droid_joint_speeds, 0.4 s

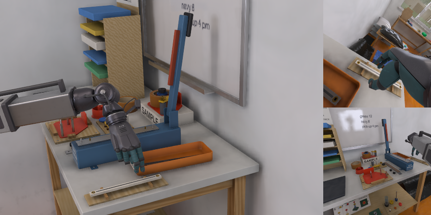R joints 51 100 178 -31 -77 67, 445 -624 851, 12 -6 -99, -43 -90 0, 45, tips 15 16 122, 24 78 123, 6 73 123, -8 31 79, -18 32 70. Torso joints 434. Base. Camera -313 -1432 1444, 69 63 -35, 66 -75 -4

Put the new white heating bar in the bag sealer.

[0.09, -0.02, -0.018, -0.05, -0.11, -0.24, 0.65, 0.001, 0.003, -0.002, 0.000, -0.018, -0.002, 0.000, -0.012, -0.003, 0.000, 0.000, 0.000, 0.000, 0.000, 0.000, 0.000, 0.000, 0.000, 0.000]
